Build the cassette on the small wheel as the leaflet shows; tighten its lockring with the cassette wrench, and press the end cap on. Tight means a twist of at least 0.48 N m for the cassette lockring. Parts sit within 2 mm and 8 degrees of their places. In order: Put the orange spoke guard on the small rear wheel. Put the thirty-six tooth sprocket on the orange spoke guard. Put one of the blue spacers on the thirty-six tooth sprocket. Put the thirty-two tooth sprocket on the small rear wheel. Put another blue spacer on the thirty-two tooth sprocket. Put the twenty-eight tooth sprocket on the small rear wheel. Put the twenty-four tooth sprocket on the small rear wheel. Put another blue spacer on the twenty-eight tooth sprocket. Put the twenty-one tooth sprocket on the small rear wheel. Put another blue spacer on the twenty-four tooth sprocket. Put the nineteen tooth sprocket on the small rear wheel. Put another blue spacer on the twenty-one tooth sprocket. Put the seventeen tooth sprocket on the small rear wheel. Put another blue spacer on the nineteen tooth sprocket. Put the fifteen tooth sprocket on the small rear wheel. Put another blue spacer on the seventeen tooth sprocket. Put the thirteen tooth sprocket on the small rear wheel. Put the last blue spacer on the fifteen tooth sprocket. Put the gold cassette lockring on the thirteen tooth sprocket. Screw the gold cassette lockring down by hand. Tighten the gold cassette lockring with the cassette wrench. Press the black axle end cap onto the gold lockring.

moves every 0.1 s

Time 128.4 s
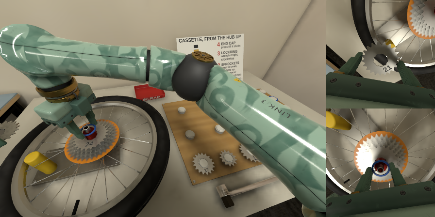C543 R444575305500600500526500597043e515530305 L395565292500600500582501443087e370519225 E486543

R499500500
R499501500
R499503500
R500504500
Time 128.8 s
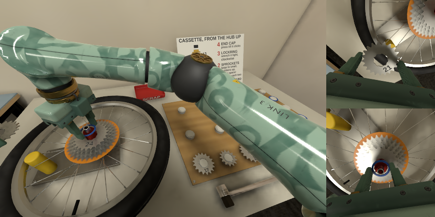C543 R443576306500600500526500597043e515531304 L395565292500600500582501443087e370519225 E486543

R500504499
R501504499e501507501
R501504500
R501504500
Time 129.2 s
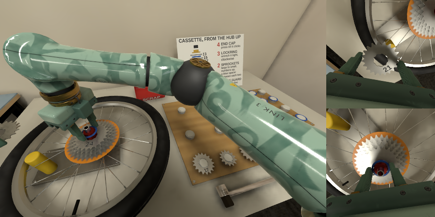C543 R443578306500600500526500597043e515533305 L395565292500600500582501443087e370519225 E486543

R500505499
R500505499
R500504500
R500504500
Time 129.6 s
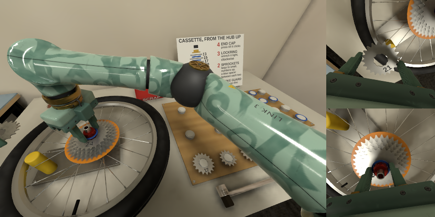C543 R443580306500600500526500597043e515535305 L395565292500600500582501443087e370519225 E486543

R501505500
R500505499
hold
hold
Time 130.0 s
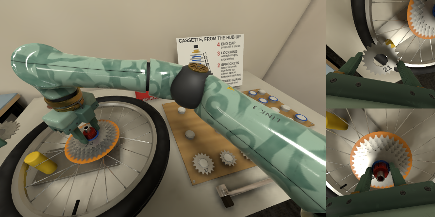C543 R443582306500600500526500597043e515536305 L395565292500600500582501443087e370519225 E486543

hold
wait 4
R500499499500500500511
hold
hold
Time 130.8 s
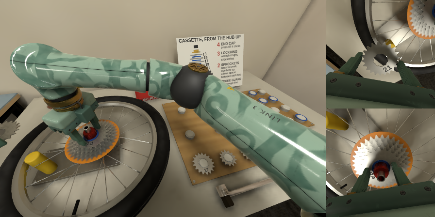C543 R443582306500600500526500597054e515536305 L395565292500600500582501443087e370519225 E486543

hold
R501492500
R501478500
R503466500
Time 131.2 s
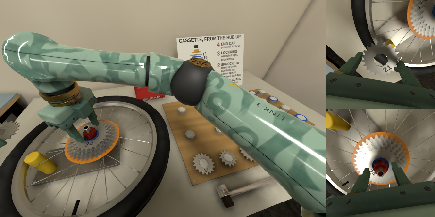C543 R443578306500600500526500597054e515533305 L395565292500600500582500443087e370519225 E486543

R507460501
R520467508 L508499501
R539483517 L521499505
R554499524 L538499509e510486520
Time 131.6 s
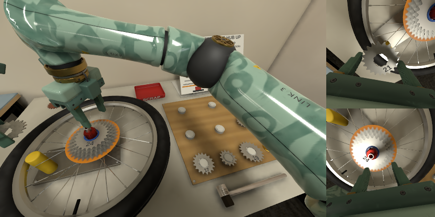C543 R452566309500600501526500597054e523525308 L399565293500600500582501443087e371518227 E486543

R560509526 L552499512e516481529
R561514525500499499503 L559499513
R560516525e558518516 L562499514500500499500
R560518525e557521511 L561499514
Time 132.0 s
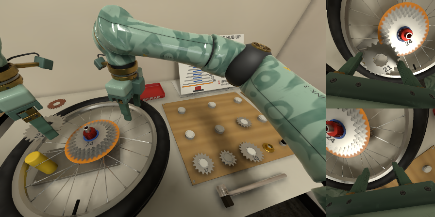C543 R479571322500600501525500597057e547530318 L424565300499600500582500443087e379510241 E486543

R560518525e556521506 L558500513
R560518525 L548506510
R559518525500500500500 L532514507
R553516522 L516519504
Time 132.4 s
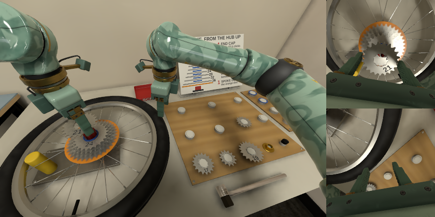C543 R503579332499600500525500597057e570538319 L441569304500600500582500443087e389507254 E486543

R542511517 L506521501
R527506511 L502517499
hold
R503501501 L500502499
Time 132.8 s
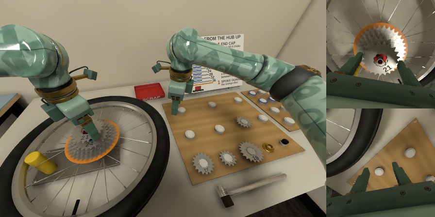C543 R512581336499600500525500597057e580541317 L442575304500600500582500443087e389510257 E486543

hold
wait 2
R500499499
L499498500
hold
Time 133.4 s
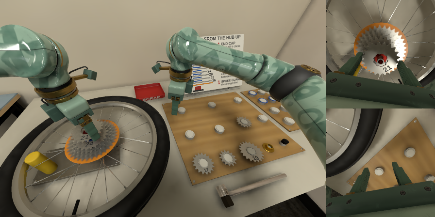C543 R512581336500600500525500597057e580541317 L442575304500600500582500443087e389510257 E486543

L499499499
hold
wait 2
L501500500
hold
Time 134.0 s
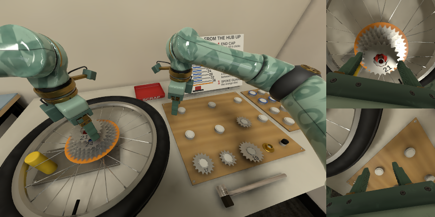C543 R512581336500600500525500597057e580541317 L442575304500600500582500443087e389510257 E486543

L501502500
L501504499
L500505499
L500504499
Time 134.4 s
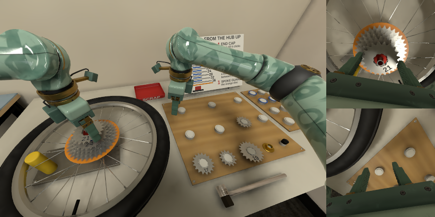C543 R512581336500600500525500597057e580541317 L442576304500600500582500443087e389511257 E486543

L500504499
L500505499
L500505499
L500505499
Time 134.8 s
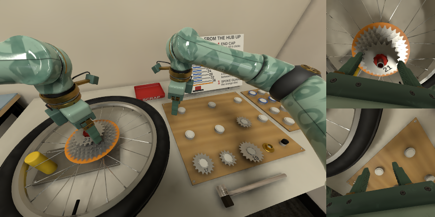C543 R512581336500600500525500597057e580541317 L442578304500600500582500443087e389512258 E486543

L500504499
L500504499
L500504499
L500504499
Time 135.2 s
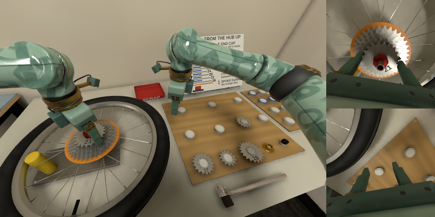C543 R512581336500600500525500597057e580541317 L442581304500600500582500443087e388513258 E486543

L500503499
hold
hold
hold
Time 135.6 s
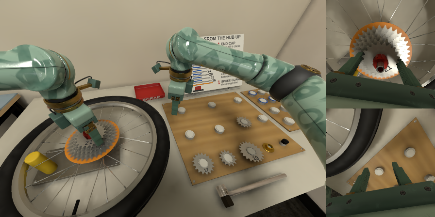C543 R512581336500600500525500597057e580541317 L442581304500600500582500443087e388514258 E486543

R514501505 L500499499500500500511
R528504512500500500503 L500497499
R544507518e530512489 L501485500
R553508522e534514485 L502472500
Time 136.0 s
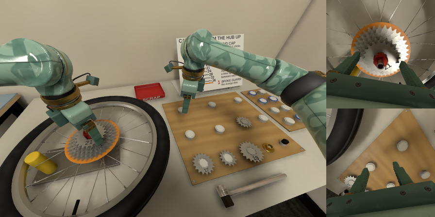C543 R523583341500600500525500597060e588544314 L442579304500600500582500443098e389513258 E486543

R559509525 L505463498
R560509525 L513463496
R560510525501500499500 L531477492
R560509526 L549493487
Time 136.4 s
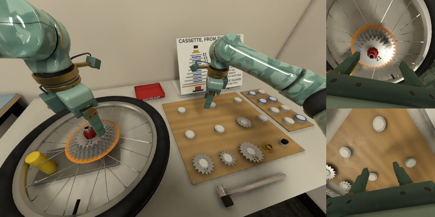C543 R551588353500600500525500597060e602548307 L451566303500600500582500443098e393504257 E486543

R561509526 L559506484
R560509525 L561512484
R558509524 L560516484
R555509523 L560518484
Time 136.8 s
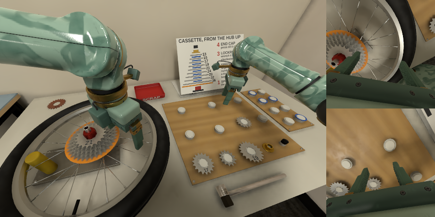C543 R575592364500600499525501597060e608550302 L477571297499600500582500443098e410500268 E486543

R543507518 L560519484
R530504513 L560520484
R515502507 L558519484
L555518485
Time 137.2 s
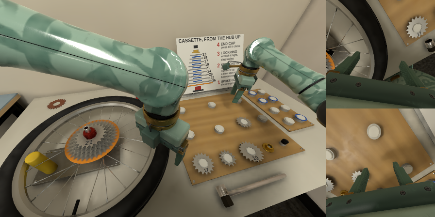C543 R586593369500600499525501597060e609551302 L501579290499600499582500443098e432501276 E486543

R499499500 L544514488
L531510491
L516505495
hold
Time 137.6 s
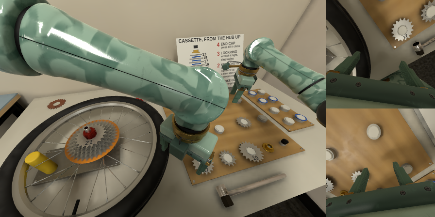C543 R586593369500600500525500597060e609551302 L512583288500600499582500443098e445503278 E486543

L501499500
hold
hold
hold
B500499500
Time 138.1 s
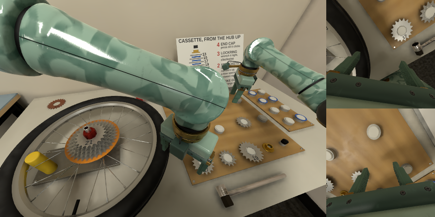C543 R586593369500600500525500597060e609551302 L513582288500600499582500443098e445503278 E486543

B500493500
B500484500
B500475500
B500467500
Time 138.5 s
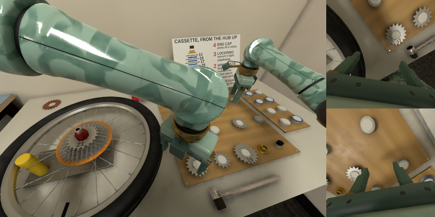C543 R586593369500600500525500597060e607551301 L513582288500600500582499443098e444503278 E486543

B500460500
B500454500
B500449500
B500446500
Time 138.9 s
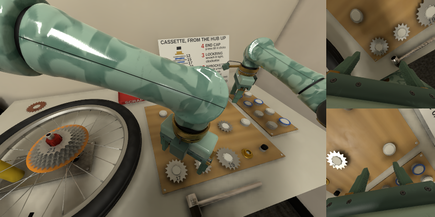C543 R586593369500600500525500597060e606551301 L513582288500600500582499443098e443503278 E486543

B501444500
B501443500
L500500500 B500445500
B500448500
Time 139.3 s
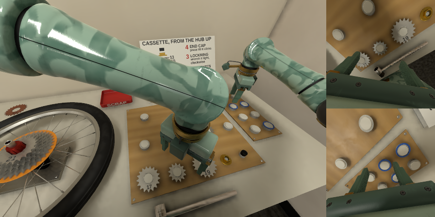C543 R586594369500600500525500597060e606551301 L512583288500600499582500443098e442503278 E486543

B500452500
B500457500
B500464500
B500472500
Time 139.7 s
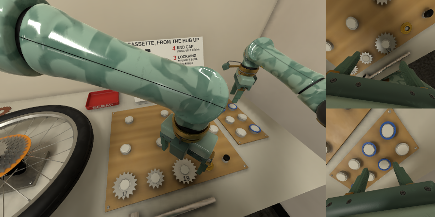C543 R586594369500600500525500597060e607551301 L512583288500600499582500443098e443503278 E486543

B500480500
B500489500
hold
hold
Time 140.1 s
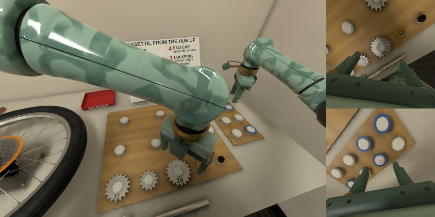C543 R586593369500600500525500597060e609551302 L512583288500600499582500443098e445503279 E486543

hold
hold
hold
hold
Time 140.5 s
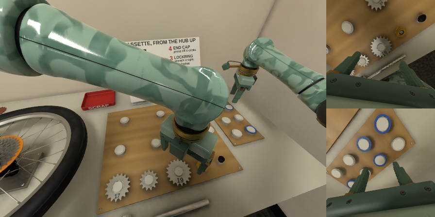C543 R586593369500600500525500597060e609551302 L512583288500600499582500443098e445503278 E486543

L500513499500503500500
R500501499 L501527499500507500500
R501513499 L502539499500510500500
R501524498500501500500 L501542499500511500500
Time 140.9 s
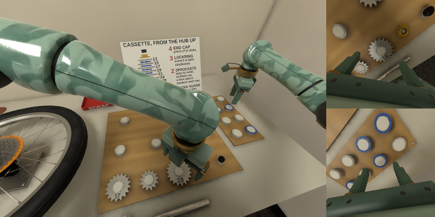C543 R586597369500600500525500597060e609552302 L513595288500600499576500435098e447510282 E486543

R501527498 L501536499500509500500
R500523498 L501526500501505500500
R500519499 L501519499501502499500
R500516499 L500515499
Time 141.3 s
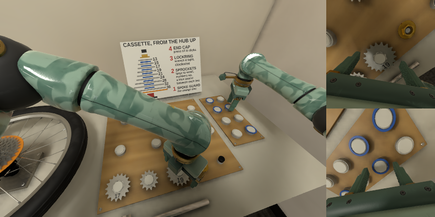C543 R586607368500600500526500597060e609557300 L513606288500600500571500430098e449519285 E486543

R500509499 L499509500
R500502499500500500476 L500503500500500500474
hold
hold
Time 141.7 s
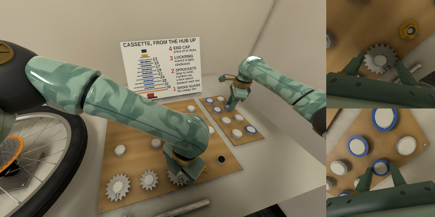C543 R586608368500600499526500597043e609558300 L513608288500600500571500430079e449520285 E486543

L500499499
R500498500 L500497499
R500489500 L500489499500499500491
R499477499501500500490 L500477499500497500500
R500460499 L500460499500493500500
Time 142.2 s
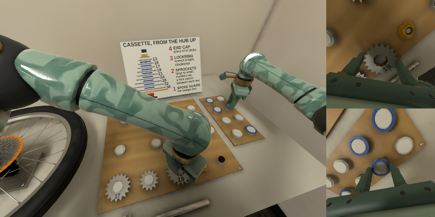C543 R586604368500600500526500597043e610556300 L513603288500600500573500431079e448517284 E486543

R500448499500500500500 L500449500500490500500
R500450499 L500452500500490500500
R500462499 L500463500500492501500
R500480499 L500479499500495501500
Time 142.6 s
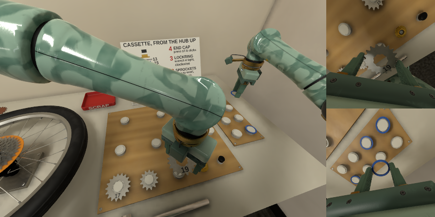C543 R586585368500600500526500597043e609548302 L513584288500600500581500441079e446505279 E486543

hold
hold
R500500500
hold
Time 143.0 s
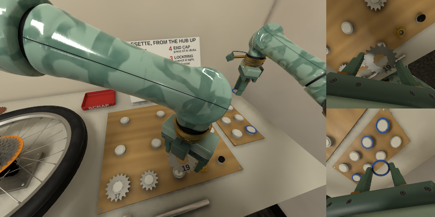C543 R586583368500600500526500597043e609547302 L513583288500600500582500443079e446503279 E486543

hold
hold
R501499500 L501499500
hold
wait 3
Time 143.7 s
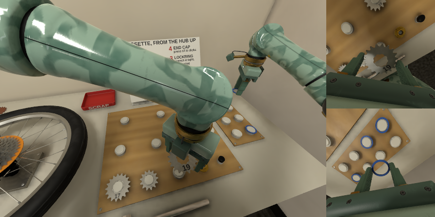C543 R586583368500600500526500597043e609547302 L513582288500600500582500442079e446504279 E486543

B500506500
B500517500
B500529500
L497499499500500499500 B500540500
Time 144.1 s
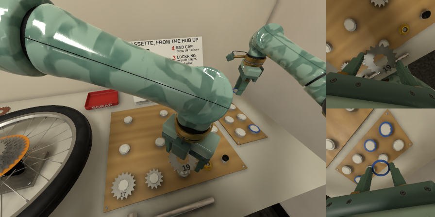C543 R586583368500600500526500597043e608547302 L513582288500600500582500443079e446504278 E486543

B500550499
R499499499 B500558499
B500564499
B500567499
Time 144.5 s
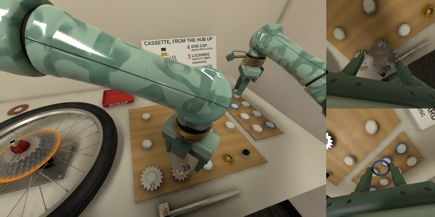C543 R586583368500600500526500597043e609547302 L513583288500600500582500442079e446504279 E486543

B500567499
B500565500
B500560500
B500553500
